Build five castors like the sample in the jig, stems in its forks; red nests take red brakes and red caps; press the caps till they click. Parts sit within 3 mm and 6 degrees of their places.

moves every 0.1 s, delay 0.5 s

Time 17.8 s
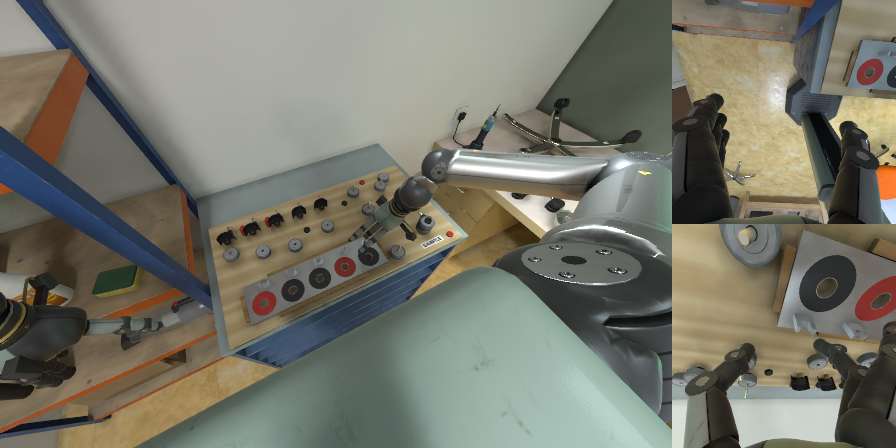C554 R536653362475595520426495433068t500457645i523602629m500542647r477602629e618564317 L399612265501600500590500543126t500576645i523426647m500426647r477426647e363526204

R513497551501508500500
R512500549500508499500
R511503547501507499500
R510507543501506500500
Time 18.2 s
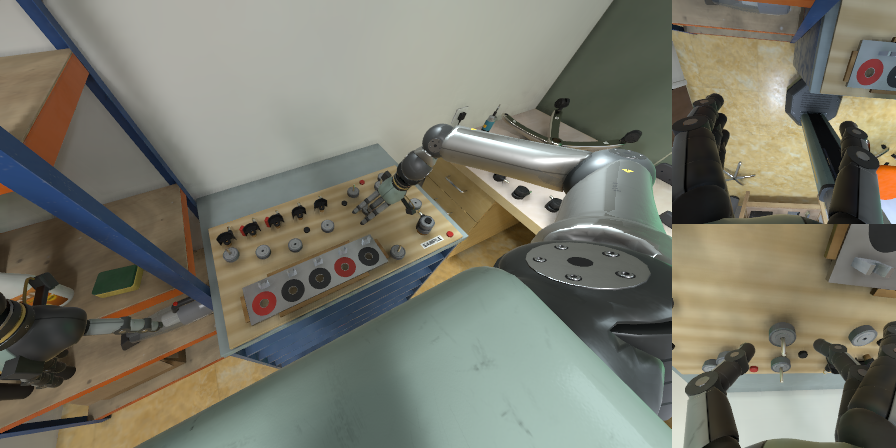C554 R542651385477595523419495442068t500457645i523602629m500542647r477602629e613567323 L399612265500600500590500543126t500576645i523426647m500426647r477426647e363526204

R508508531
R505507518
R503503507501501499500
R501500501
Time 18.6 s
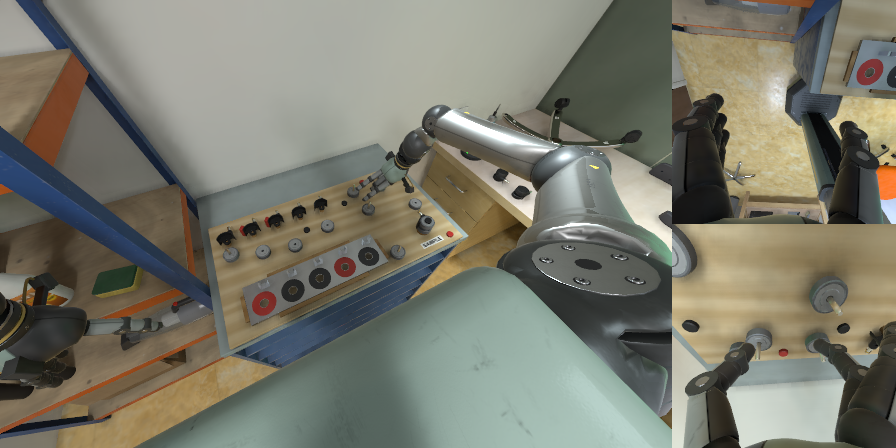C554 R547651408480595525413495451068t500457645i523602629m500542647r477602629e602570331 L399612265500600500590500543126t500576645i523426647m500426647r477426647e363526204

hold
hold
hold
hold
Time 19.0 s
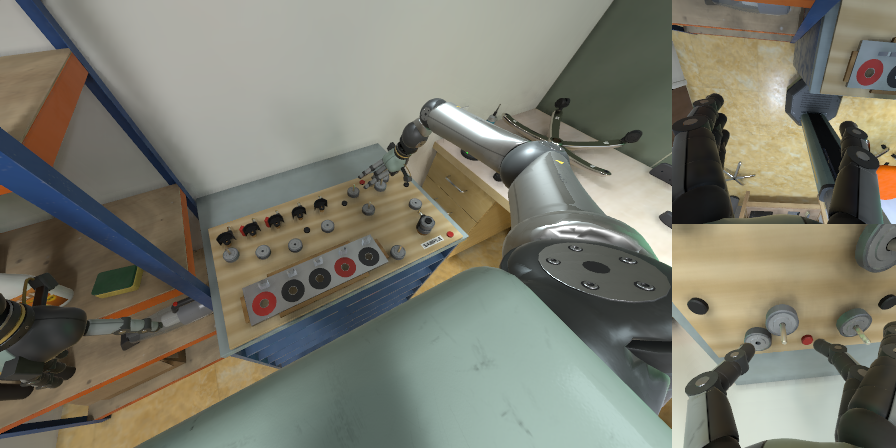C554 R551654420481595526411495455068t500457645i523602629m500542647r477602629e595572335 L400612265500600500590500543126t500576645i523426647m500426647r477426647e363526203

R498510498t500503500m500497500
R496521497t500505500m500495500
R496524497500499500500m500495500
R498522498t500505500m500495500
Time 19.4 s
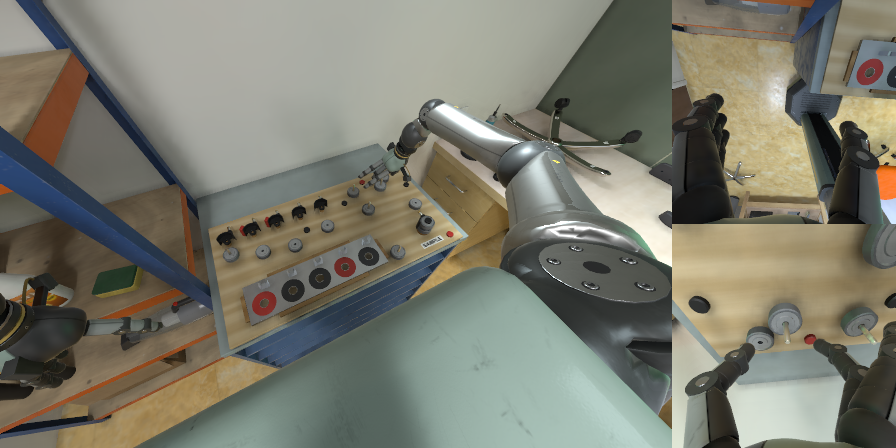C554 R551654420482595527411495456068t500457645i523602629m500542647r477602629e595572335 L400612265500600500590500543126t500576645i523426647m500426647r477426647e363526204

R499516498t500505500m500495500
R500509498t500505500m500495500
R501503499t500505500m500495500
Rt500505500m500495500
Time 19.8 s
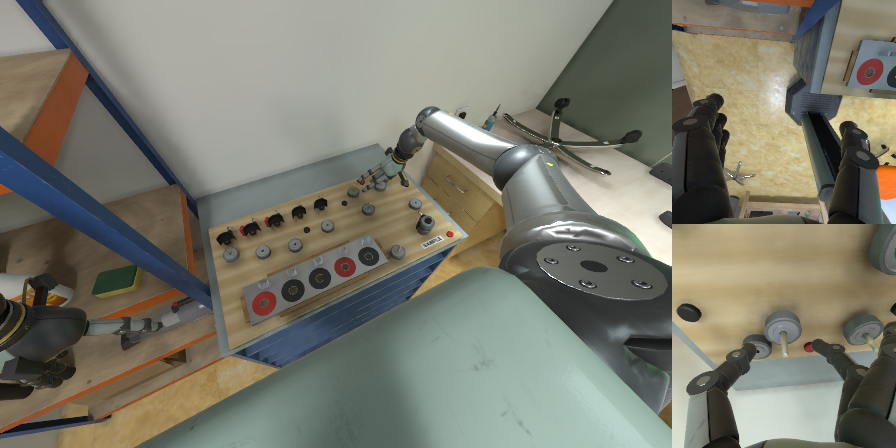C554 R549662420482595527411495455061t500460645i523602629m500538647r477602629e593575335 L400612265500600500590500543126t500576645i523426647m500426647r477426647e363526204

Rt500505500m500495500
Rt500501500m500499500
Rt500504499i500498502m500495499r500498502
Ri500496504m500493499r500496504
